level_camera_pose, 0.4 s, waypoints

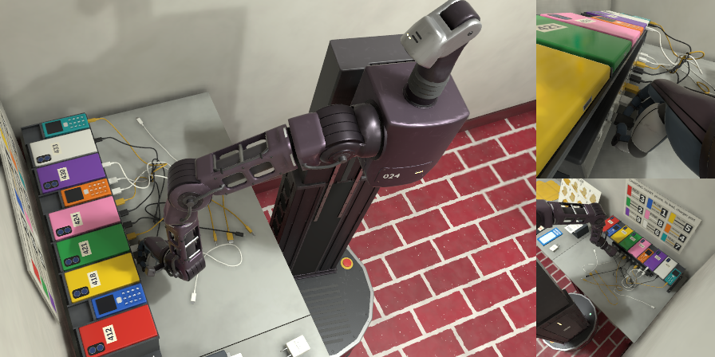R -153 1430 619, -48 87 -13, -33 -4 94, 6, tips 15 25 91, 15 49 92, 5 38 53, -9 36 47, -19 35 43. Base. Camera 1450, 11 84 53, 99 -12 0
R462857405452587487467496594006t500500500i500500500m500500500r500500500l500500500 B500500500

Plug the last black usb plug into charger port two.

R462858405452587487467496594000t501506498i501495498l501499500
